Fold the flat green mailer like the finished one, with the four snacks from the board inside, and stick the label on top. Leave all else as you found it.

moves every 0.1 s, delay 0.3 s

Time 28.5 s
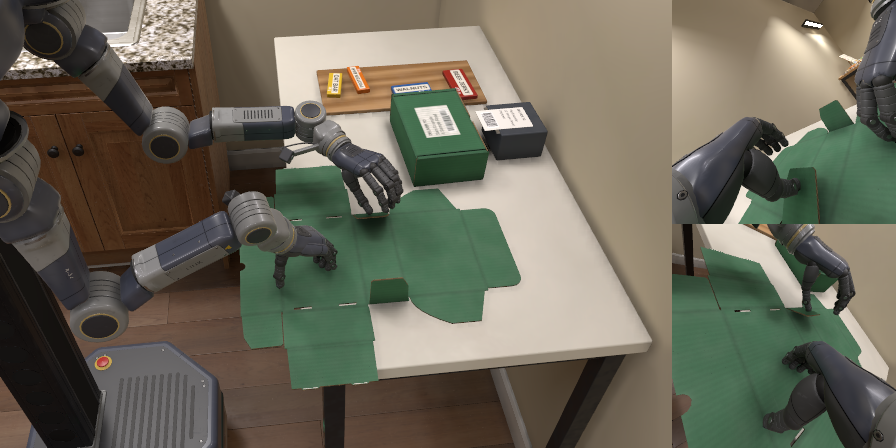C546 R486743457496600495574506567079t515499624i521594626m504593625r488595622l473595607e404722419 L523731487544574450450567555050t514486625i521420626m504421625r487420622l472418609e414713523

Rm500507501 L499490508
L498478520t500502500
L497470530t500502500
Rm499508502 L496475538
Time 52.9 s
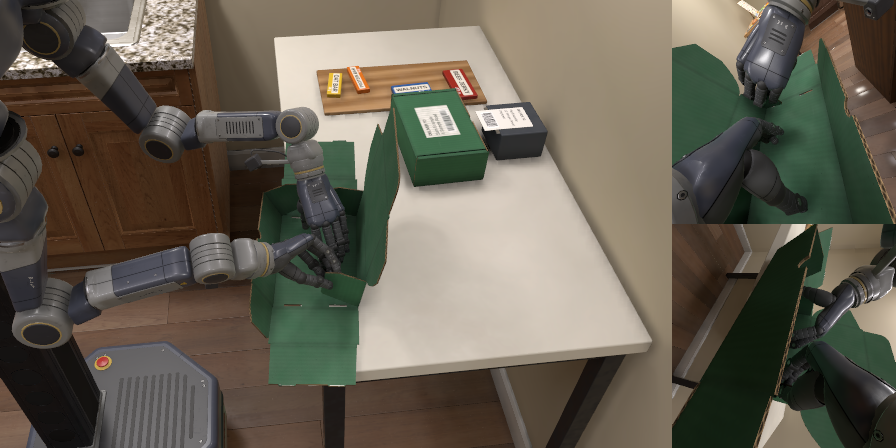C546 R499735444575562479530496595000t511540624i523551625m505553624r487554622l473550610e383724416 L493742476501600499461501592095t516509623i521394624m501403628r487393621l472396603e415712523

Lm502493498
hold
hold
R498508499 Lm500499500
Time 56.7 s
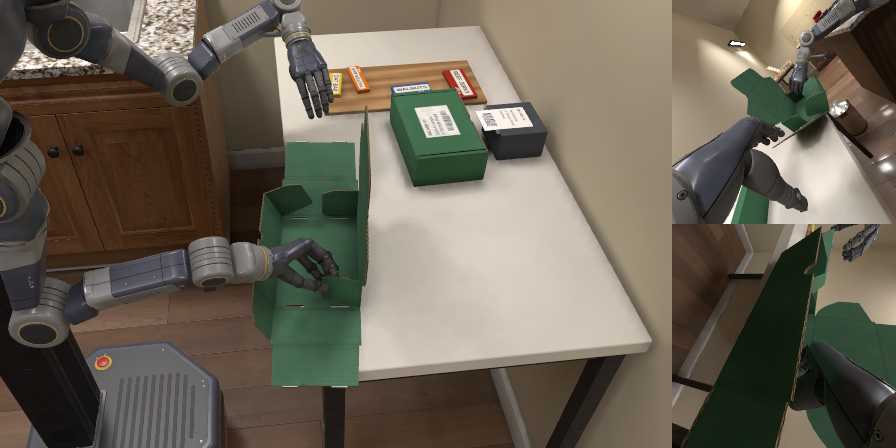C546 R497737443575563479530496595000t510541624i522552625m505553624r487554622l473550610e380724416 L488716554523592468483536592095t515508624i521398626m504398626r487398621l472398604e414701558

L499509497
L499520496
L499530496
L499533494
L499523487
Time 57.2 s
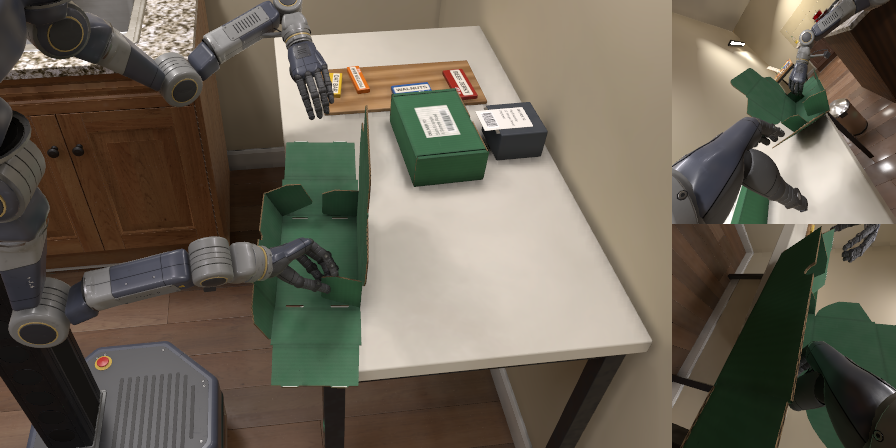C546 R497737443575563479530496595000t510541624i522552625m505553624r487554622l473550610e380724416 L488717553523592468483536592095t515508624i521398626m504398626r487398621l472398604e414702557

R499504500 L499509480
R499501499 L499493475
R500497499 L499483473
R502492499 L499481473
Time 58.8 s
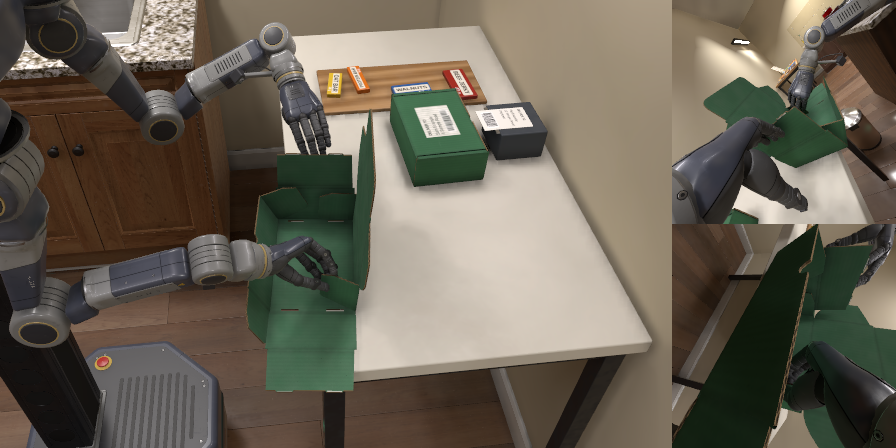C546 R497737444574564479530496595000t511541624i523553626m504553624r487553621l473550610e381724416 L486717515523591467476538589094t515508624i521399626m505398625r487398621l472398604e407714539

hold
L499500499
Li501496498
Li501495498
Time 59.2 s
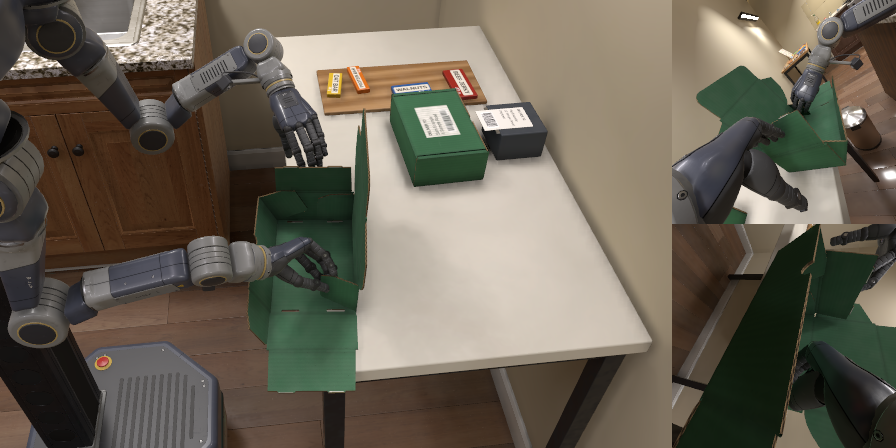C546 R497737443575563479530496595000t511541623i523553626m504553624r488553622l473550610e381724416 L483716508519594471462535586094t515508624i521400626m504398626r487398621l472398604e403717536

Li501494497
Rt507531484i496478489 L497500497500498500500i501493497
L492501493500494500500i501492496
L484503487500488499500i501490496
L477504482499482498500i501489495
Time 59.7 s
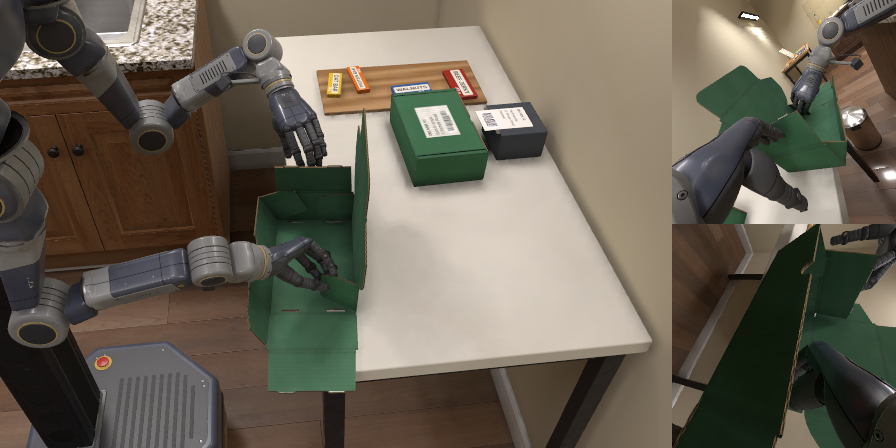C546 R497737443575563479530496595000t511541623i523553626m504553624r488553622l473550610e381724416 L483716508519594471462535586093t515508624i521402626m504399626r487398621l472398604e403717536

L475504479498478498500i501489495
R499505499 L478505479496476498500i502490495
L483507479494474498500i502491495
L488509480493472497500i502491495
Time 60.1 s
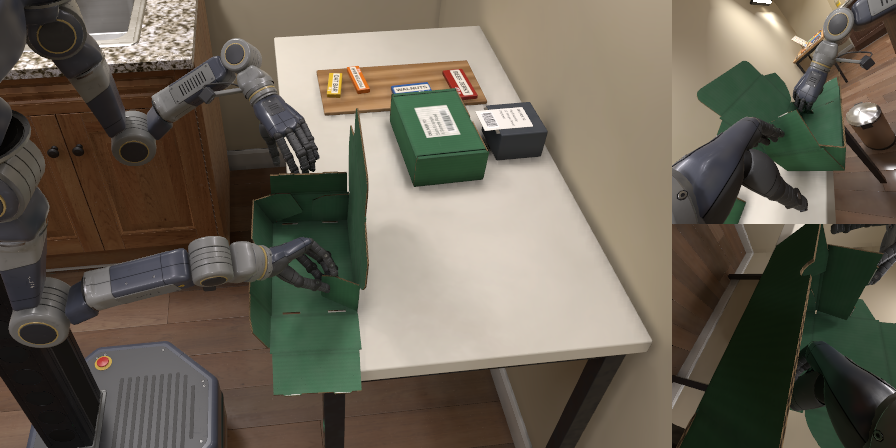C546 R497737443574563479530496595000t511541623i522553626m504553624r488553622l473550610e381724416 L477718503525593474447536577095t515508624i521398625m504399626r487398621l472398604e390722529

L494508481494473497500i502492496
L500507483496476496500i502494496
L506506485498479496500i502495497
L513504489499487497500i501496497
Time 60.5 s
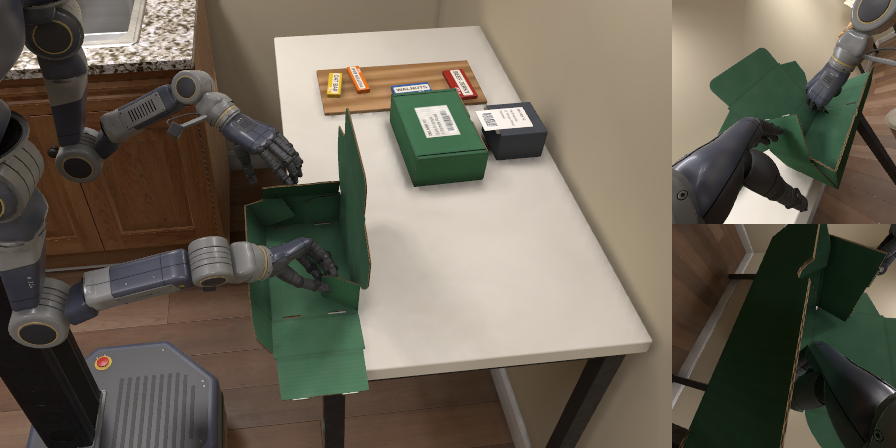C546 R497737443574563479530496595000t511541623i522553626m504553624r488553622l473550610e381724416 L470720495538590479423544547096t515508624i521392623m504399626r487398621l472398604e365723519

L520503493500495499500i501497497
L522503496501499501500
L521504496501501503500i501499498
L516508491503505510500i501501500
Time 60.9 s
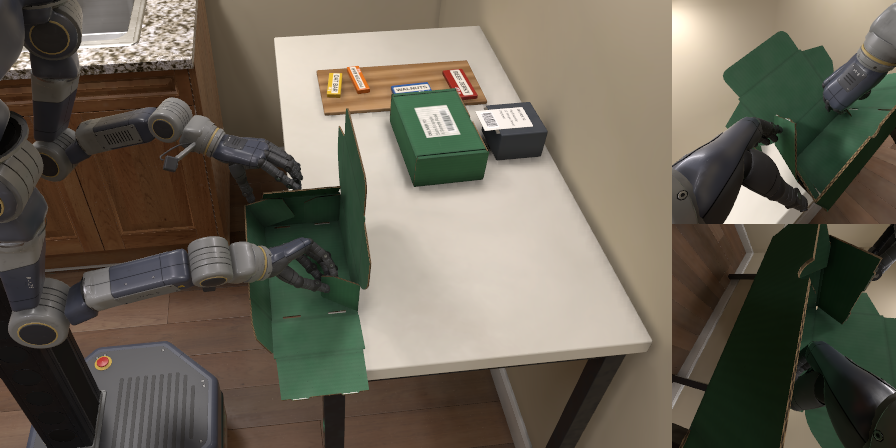C546 R497737443575563479530496595000t511541623i522553626m504553624r488553622l473550610e381724416 L472722490548587488416550520096t515508624i521390623m504399626r487398621l472398604e357722519

L510513485506509518500t502498501i500510504m500499500r500502500l500499500
L506516487508513521500t502495502i500517506m500501500r500508500l500506503
L503517492508515520500t501490503i499512505m501502500r500499500l500501500e549493516
L501520498506513517500i499513502m501505500r500507500l501507503
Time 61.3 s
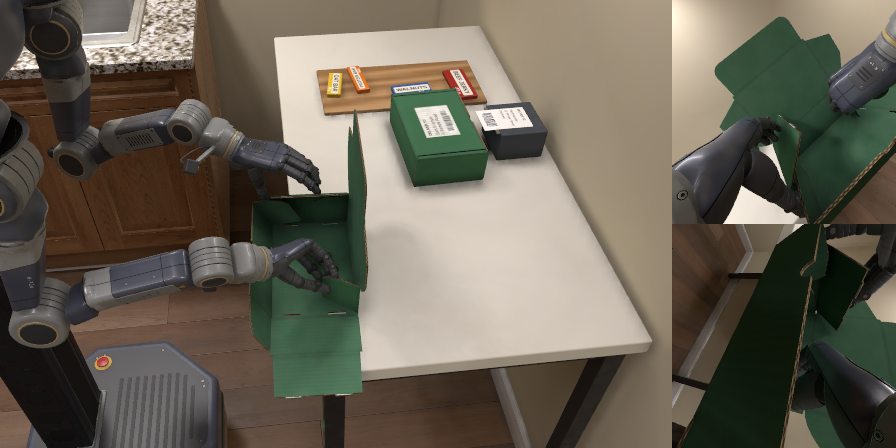C546 R497737443574563478531496595000t511541623i522553626m504553624r488553622l473550610e381724416 L480724488542590489413543523096t513512623i521388620m504399626r487398621l472398604e371724523

L499526502506510514500t499491502
L493522506504511509500t498496501i500505500m502505501l500503501
Ri497477488r500498499 L488516511502513506500t498499500m501500500
L492511516501519504500t499500500i501500500m500501500r500508501l499500500
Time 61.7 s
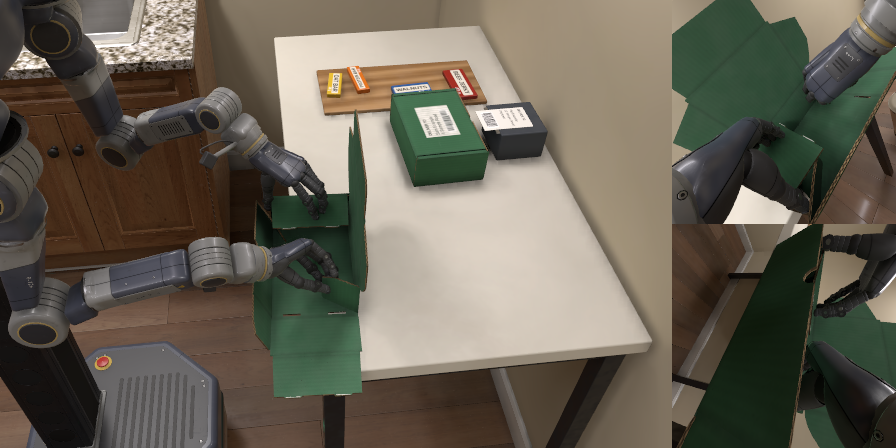C546 R497737443574563478531496595000t511541623i522553626m504553624r488553622l473550610e381724416 L481730485515599493411517542093t517508624i521404626m502397624r487400621l473404607e390722529

L498507518501523502500t499501500i500492500m500497500r500494501l498491496
L502503517500520501500t499501500i500499500m500501500r500502501l498501501
L502502512499515501500i500502499r500501500l499502501
L502501507500508501500t499502499i500494499m500498500r499496500l498495497
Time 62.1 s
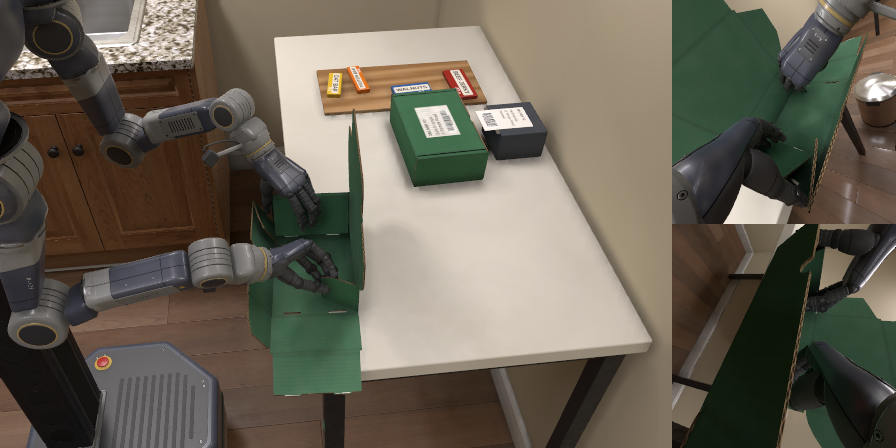C546 R497737443574563479530496595000t511541623i521553626m504553624r488553622l473550610e381724416 L478736487507600496421508561085t516505625i521409626m504402625r488405621l474407608e391722530

Li500493500r499496500l498492496
Lr499495500l498492496
Rt507530485l499500500 Li500498500l499495498
L499501500t500501500
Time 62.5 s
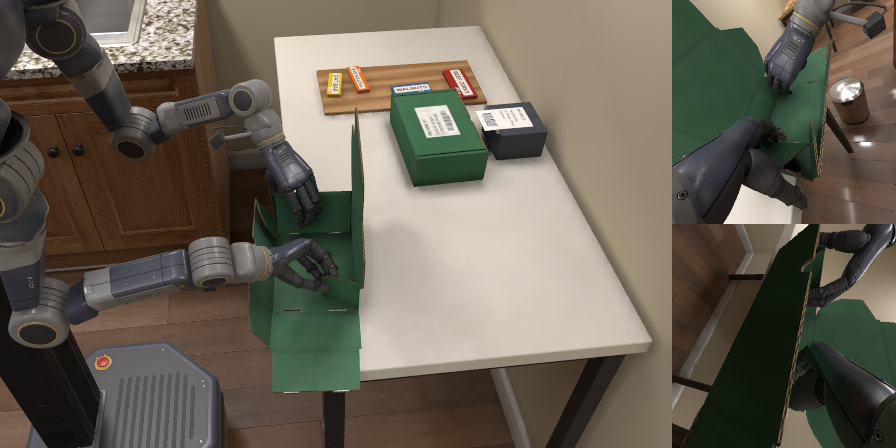C546 R497737443574564479530496595000t510541623i521553626m504553624r487553622l473550610e381724416 L478736492505600494438508578087t515506625i521406626m504401625r488401621l474405607e395720534

L495500498500497500500l499500500
L490499496499493500500r500501501l500501500
L485498494499488500500
L481497491499485499500r500504502
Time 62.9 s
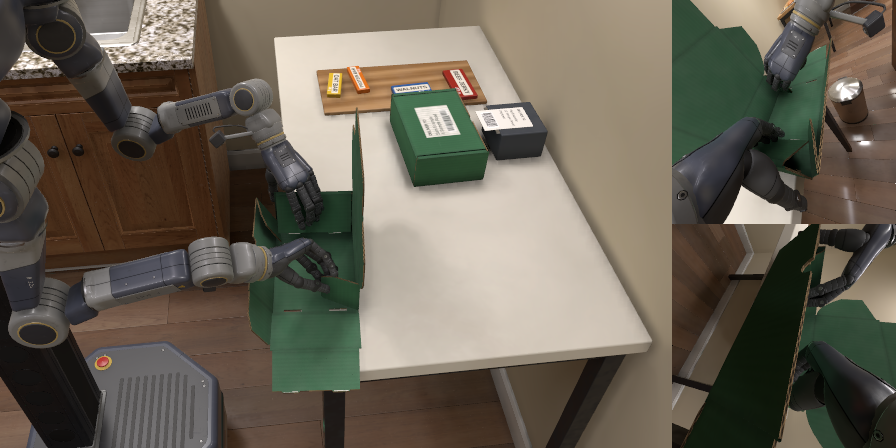C546 R497737443574564479530496595000t510541623i521553626m504553624r487553622l472550610e381724416 L478736492505600494438507578095t515508624i521398626m504399625r488396621l472398603e395720534

L482495489499482497500r500505502
L486492488498479496500r500506501
L491490489497478495500
L496489493496479493500
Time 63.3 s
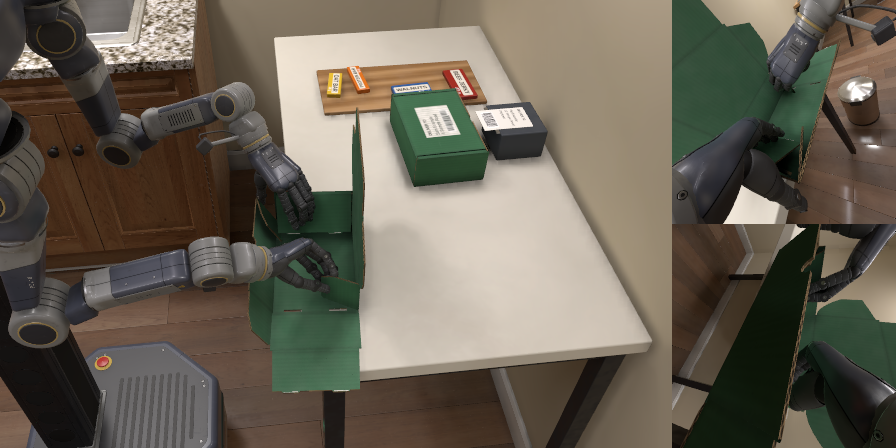C546 R497737443574564479530496595000t510541623i521553626m504553624r487553622l472550610e381724416 L473736490507600494426509567095t515508624i521398626m504399625r487394621l472399604e386723529

L501488498496479492500r499503500
L504488501497480492500
L505490504498483494500r500501500
L504493504499488496500r500498500
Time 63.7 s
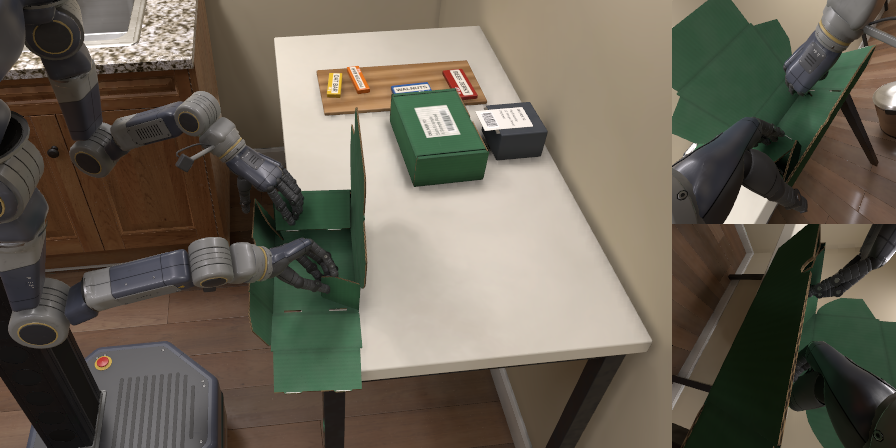C546 R497737443574563479530496595000t510541623i521553626m504553624r487553622l472550610e381724416 L469731485517598493410519539095t515509624i521398626m504399625r488398622l472399604e374724524

L503496503500494497500
L501498501500498499500r500498500
hold
hold
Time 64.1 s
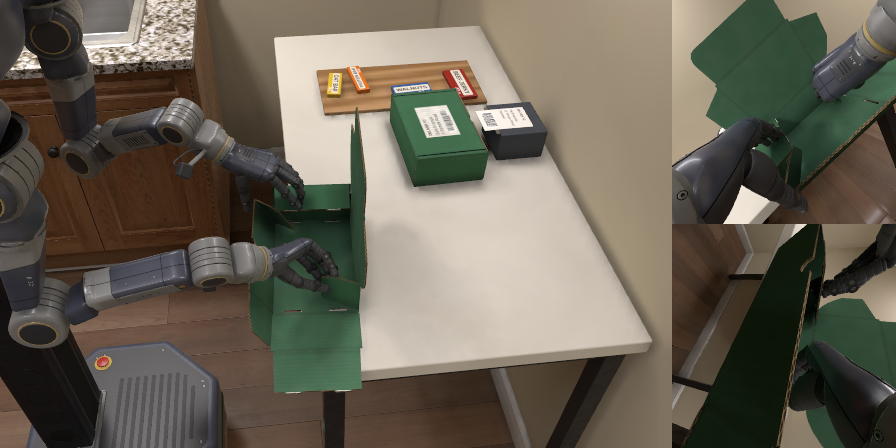C546 R497737443574563479530496595000t510541623i521553626m504553624r487553622l472550610e381724416 L471727486528596495405528515095t515508624i521398626m504398625r487400622l472399603e372724524

Rr500498499l501500499
hold
L500501500
L500501501i500500499
L499501501
hold
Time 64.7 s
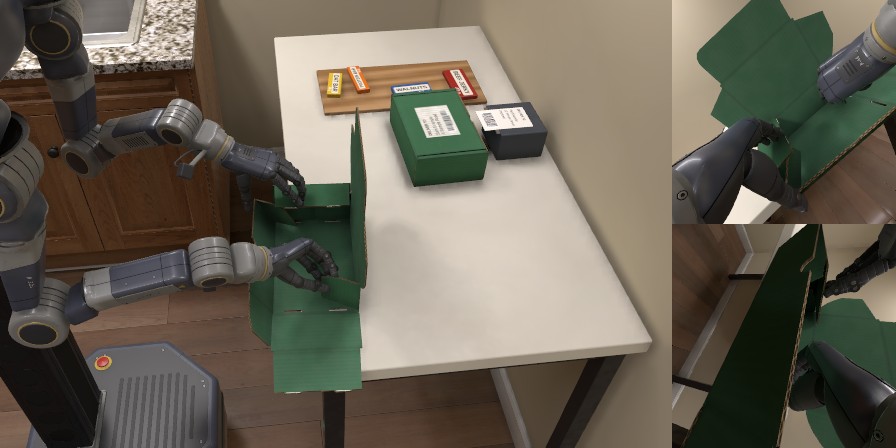C546 R497737443574563479530496595000t510541623i521553626m504553624r487554622l473550609e381724416 L472726487529596496405529513095t515508624i521398626m504398625r487398622l472399603e372724524

Li500501500
hold
L501499500
L503497500500499499500i500502501
L507496500
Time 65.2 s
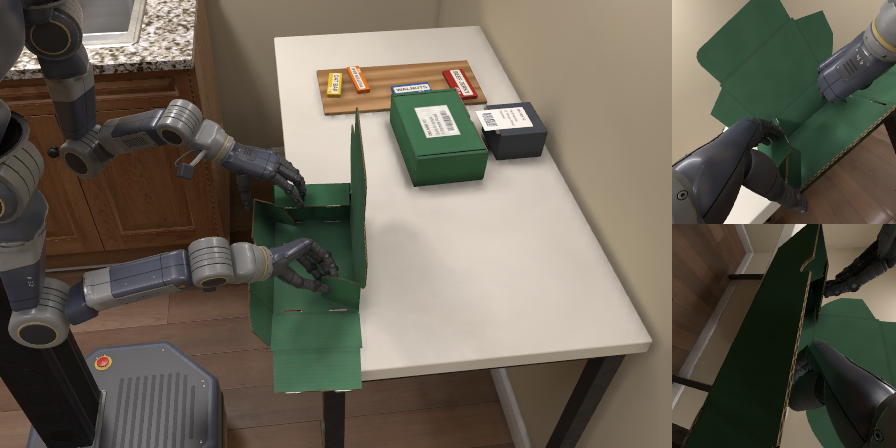C546 R497737443574563479530496595000t510541623i521553626m504553624r487554622l473550609e381724416 L472727487529596496405530513096t515508624i521397624m504398625r487398622l472399603e371724524

L511497500
L514498501
L515499501500499499500
L513500501i500499500
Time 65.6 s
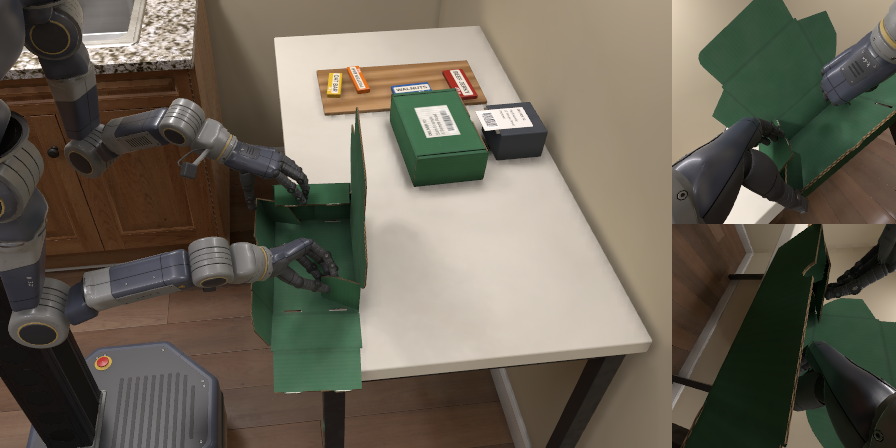C546 R497737443574563479530496595000t510541623i521553626m504553624r487554622l473550609e381724416 L474725487530595496406530512095t515509624i521399625m504398625r487398622l472399603e373724524

L510500500500500500500t500498500
L506500500t500498501
Rr500499500
hold
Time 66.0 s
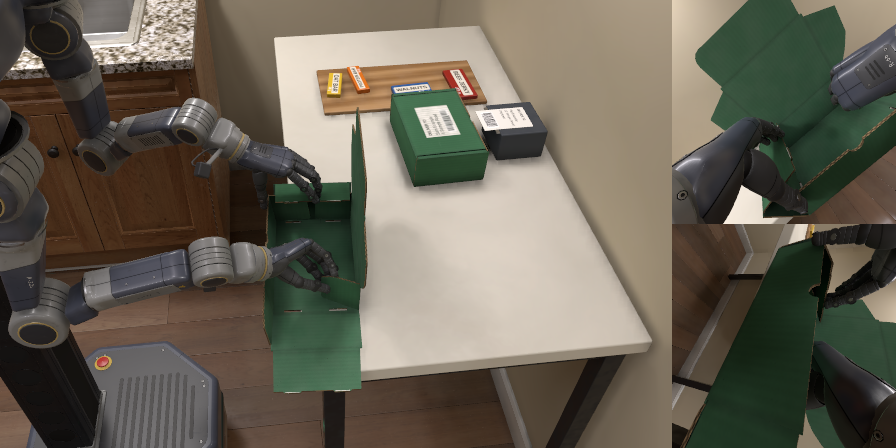C546 R497737443574563479530496595000t510541623i521553626m504553624r487554622l473550609e381724416 L480725488531595496406531512096t515509624i521399625m504398625r487398622l472399603e380724526

Lt501497501
Rt507529486r500498499
L500500501498500500500t501497501
L500500502495500500500
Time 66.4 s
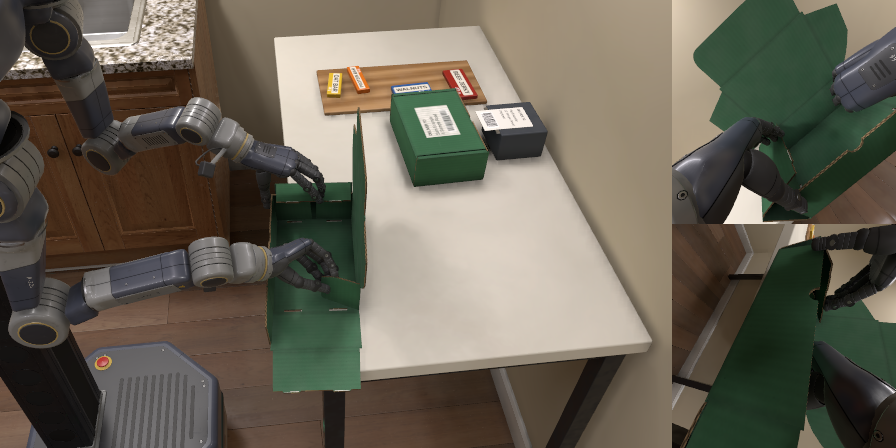C546 R497737443574563479530496595000t510541623i521553626m504553624r487554622l472550609e381724416 L481725488530595496406531512096t515509624i521398625m504398625r487398622l472399603e382723526

L500500504492500500500
L501500505489500501500
L502500506487499501500
L501501507486499501500
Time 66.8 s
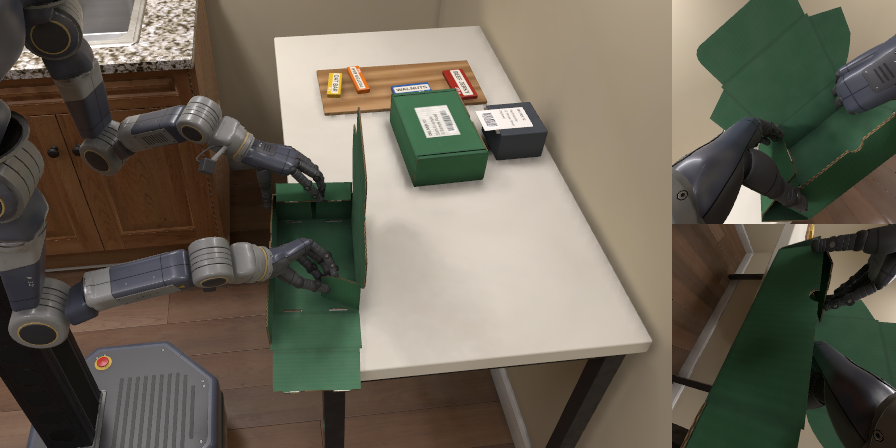C546 R497737443574564479530496595000t510541623i521553626m504553624r487554622l472550609e381724416 L481725488530595491406531510095t515508624i521398625m504398625r487398622l472399603e381724526

L501502506487501501500
L501504502490504501500
L500503499494508501500
L500501496497512500500t499499500m500500501
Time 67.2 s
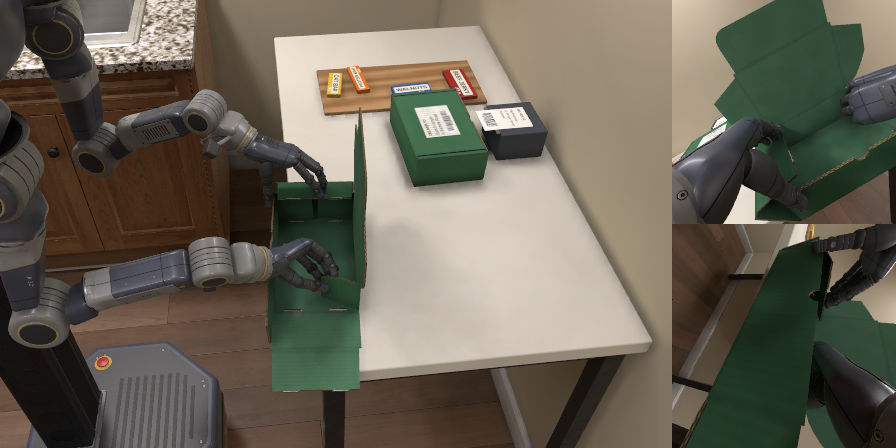C546 R497737443574564479530496595000t510541623i521553626m504553624r487554622l473550609e381724416 L482725490529592473405531503095t516508624i521398625m504398625r487398622l472399603e377724525

L500500494499513500500
L499500493500514500500
L499500494500513500500t499499500
L499500495500509500500m500501500
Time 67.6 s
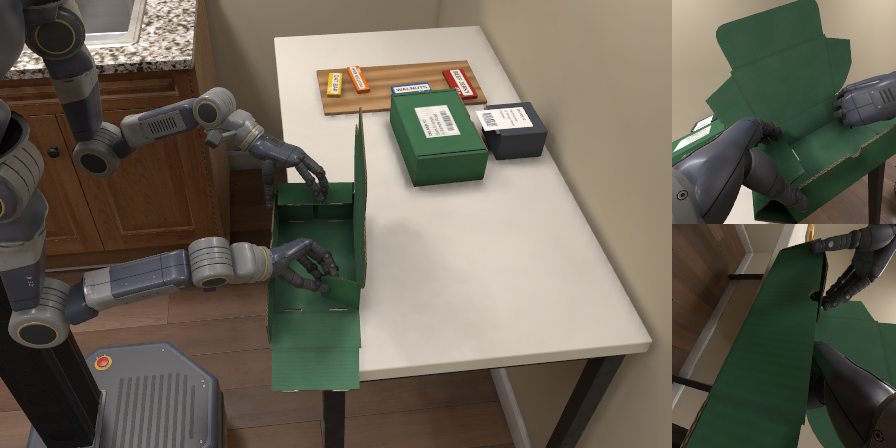C546 R497737443574564479530496595000t510541623i521553626m504553624r487554622l472550609e381724416 L482726489524589461406531514095t516507624i521398625m504398626r487398622l472399603e377724525

L499500497500506500500
hold
hold
Lt500499500
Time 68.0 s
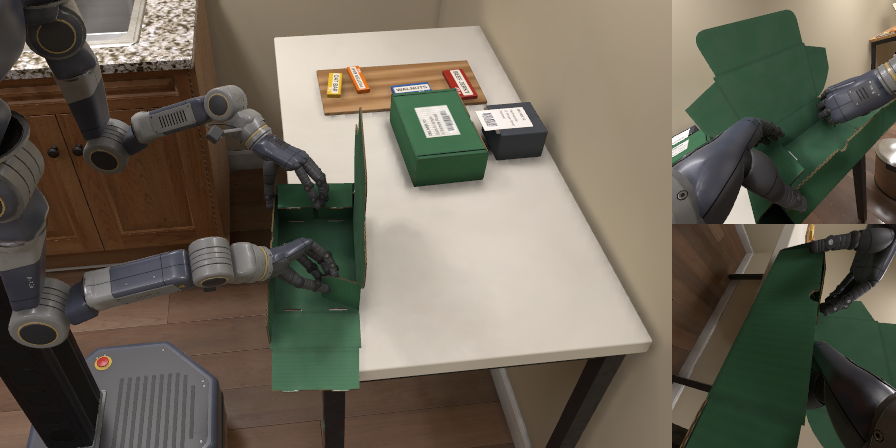C546 R497737443574564479530496595000t510541623i521553626m504553624r487554622l472550609e381724416 L482726486517589458410531529095t515508624i521398625m504398626r487398622l472399603e381723527

hold
L500500501500497500500
L500500503501493499500
L500500506502487499500m500500499r500500499
L500500510502482499500
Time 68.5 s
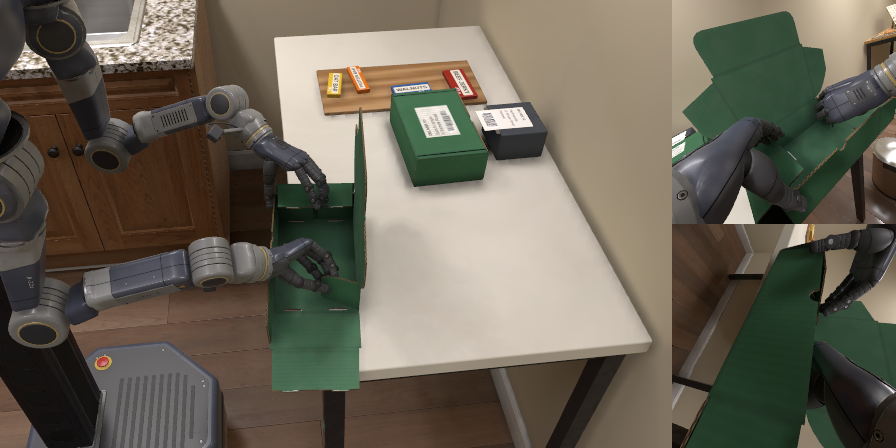C546 R497737443574564479530496595000t510541623i521553626m504553624r487554622l472550609e381724416 L482726486517589458410531530095t515508624i521398625m504398626r487398622l472399603e382723528

L500500512501479498500
L499500512501478498500
L498500512500478498500r500500501
L497499512499477498500
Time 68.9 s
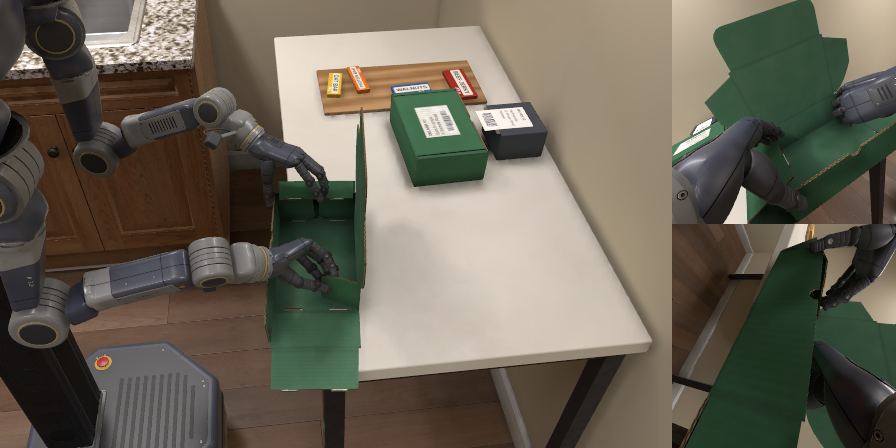C546 R497737443574564479530496595000t510541623i521553626m504553624r487554622l473550609e381724416 L482726490527590465406532510094t515508624i521398625m504398625r487398621l472399603e377724525

L496500512499477498500t500498500m499501501
Rt506529486r500499500 L496500511498478499500t500496501
L495501510496478500500m499502501
L495502510495478501500r501502500
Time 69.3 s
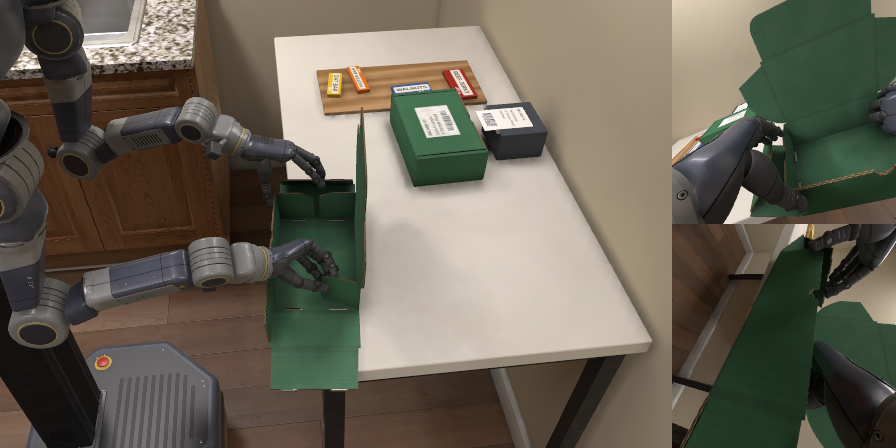C546 R497737443574564479530496595000t510541623i521553626m504553624r487554622l473550609e381724416 L482726496540588476409535478095t515508624i521398625m504397625r487397622l472399603e370724522

L494502510494478502500
L494502509494478502500r501503500
L495502507495481502500r501504501
L496501506496485501500r501505501
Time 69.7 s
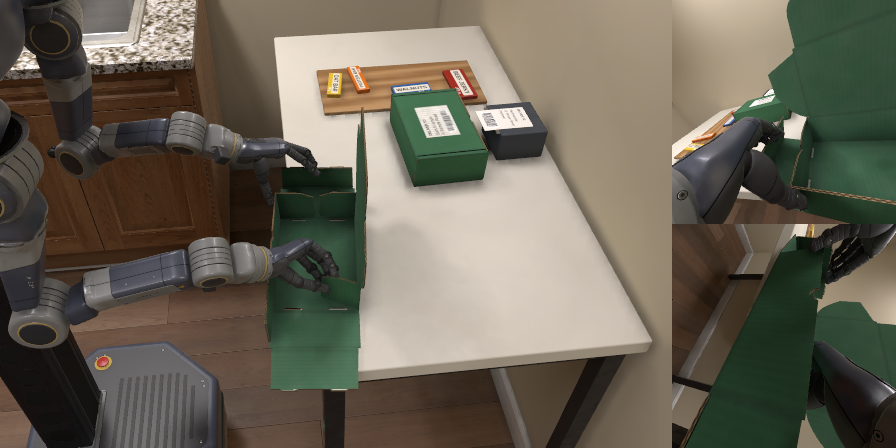C546 R497737443574564479530496595000t510541623i521553626m504553624r486554622l473550609e381724416 L480726500546587485422533447093t515506624i521398625m504399626r487395621l472399603e369724523

L497501504497490501500m499499499
Lm498499499r501506501
Lm498498499r501507501
hold
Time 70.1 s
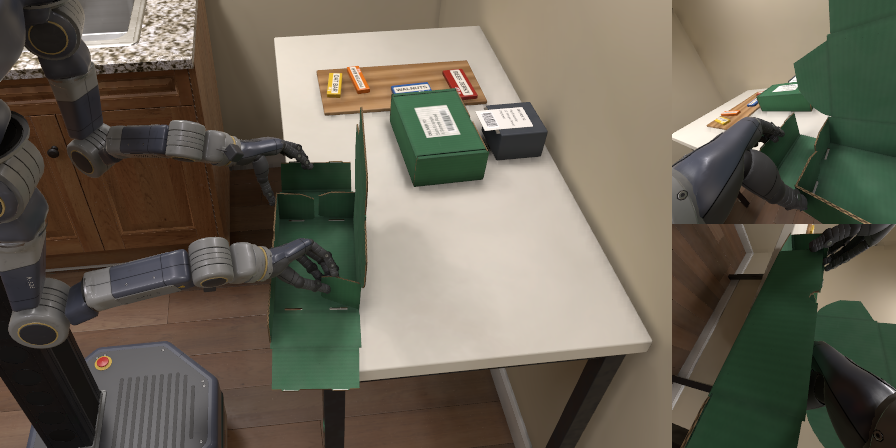C546 R497737443574564479530496595000t510541623i521552626m504553624r486554622l472550609e381724416 L478727503548587491437527427093t515507624i521398625m505400626r487395621l472399603e375724524

Lm498497500r501507501
L499499500501499499500m498496500
L497498499504498497500r502507502
Rr501497499 L496496499507497495500m498495499r502508502
L494494498509496493500
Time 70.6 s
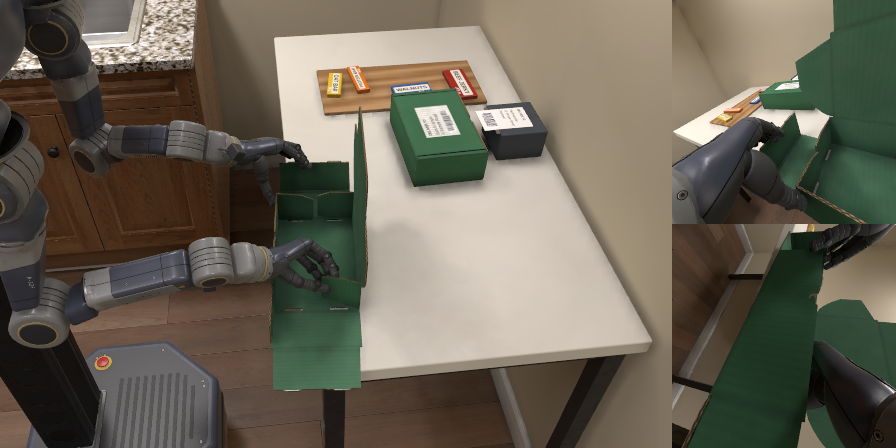C546 R497737443574564479530496595000t510541623i521552626m504553624r486554622l473550609e381724416 L478727504548587491438526426092t515507624i521398625m504401625r487396621l472399603e376724525

L494494498510494492500m498495499
L494493498510493492500m497494499r502509501
L495494499509493493500t502494501m497493499
L496495500507493495500
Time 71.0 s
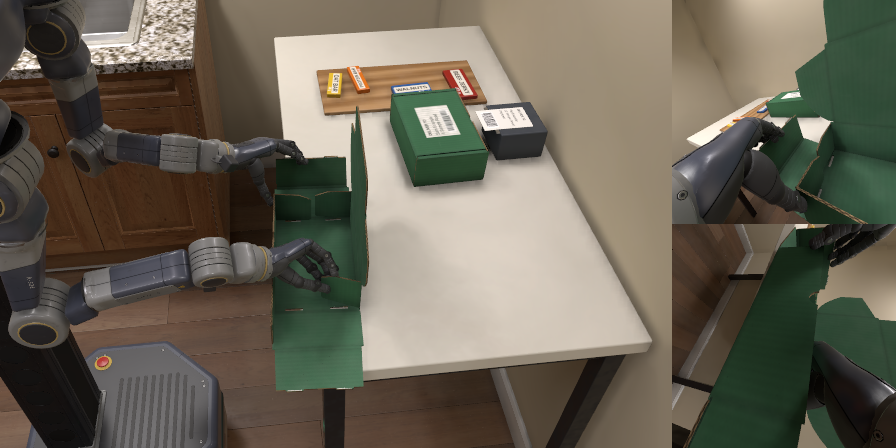C546 R497737443574564479530496595000t509541623i521552625m504553624r487554622l472550609e381724416 L477725503555584503444539427095t514509624i521398625m505401625r487396621l472399603e374724525

L497496501504494496500t504491502m497492499
Lt505491502m496492499
Ri498480490 Lt507492502r502509502
Lm495492499r502510502
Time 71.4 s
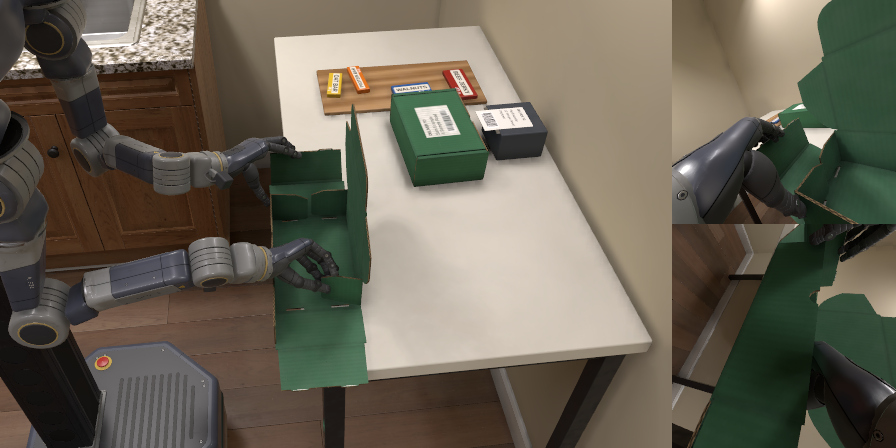C546 R497737443574564479530496595000t509540624i521551625m504553624r487555623l472550609e381724416 L475723503560578517454552428096t511512622i521398625m505400625r487397621l472399603e376724525

Lt508493502m495492499
Lr499486495l498494497
Lr498486495l496489494
Lr498486494l496490493
Lm498499500r498486493
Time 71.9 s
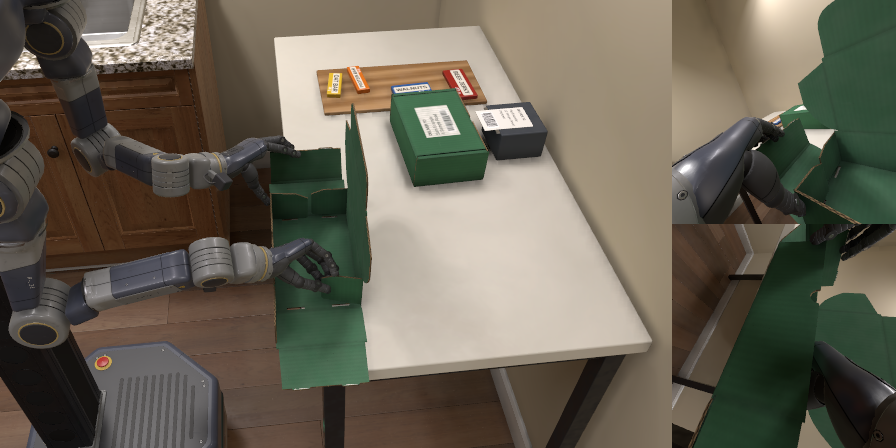C546 R497737443574563479530496595000t509540624i521551625m504553624r487555623l472550609e381724416 L475723503561577518454553428096t512511623i521398625m505399625r487395621l472399603e376724525

Lm499499500r499491495
Lr500497499l499497497
Lr501503502
hold
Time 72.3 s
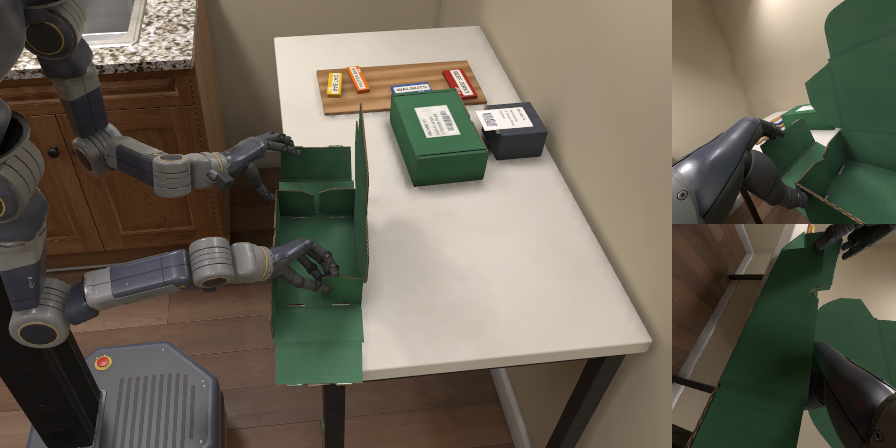C546 R497737443574564479530496595000t509540624i521551625m504553624r487555623l472550609e381724416 L475722503561577519456553428095t518505624i521398625m500392625r484375613l469390598e377724525

Rt508530486i498481491m500493497
Lr500501501
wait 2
R499504499 L493496504501503499500t497503500m504507501r502521507l503508505
R499505499 L488492509502508499500t496504500
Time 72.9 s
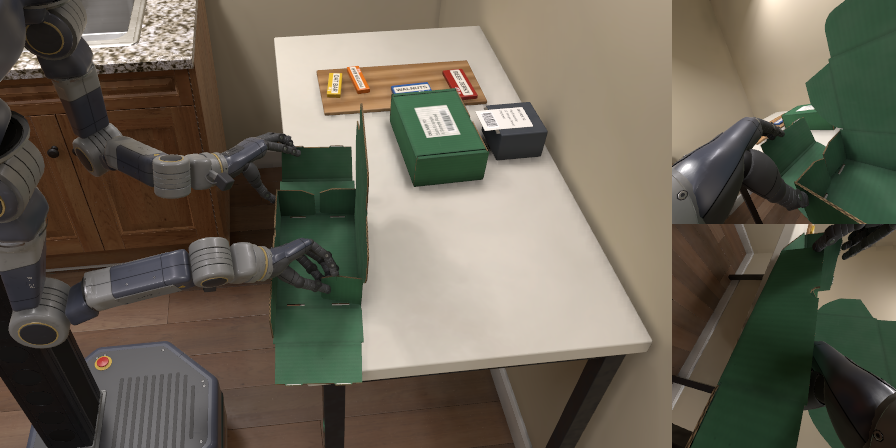C546 R497737443574564479530496595000t509540624i521551625m504553624r487555623l472550609e381724416 L475722503561577519456553427095t518504624i521398625m500392625r485376614l469390598e377724525

L488492518499514501500l502507504
R499506499 L491493527496518502500t499501500m501501500r501505501e435488480
L494495528494517502500
L498497525494515503500
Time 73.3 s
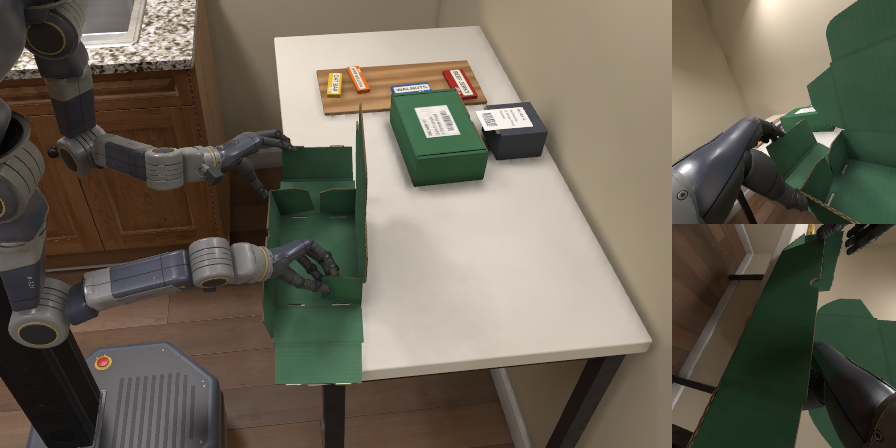C546 R497738443574563479530496595000t509540624i521551625m504553624r487555623l472550609e381724416 L472721506563576515450554432095t515508624i521398625m504398625r487395621l472399604e369724524

L502499523494514504500
Rt509530486i498481490r500496498l499501501 L503503519492513506500
L503506515491513508500
L504511509491512511500
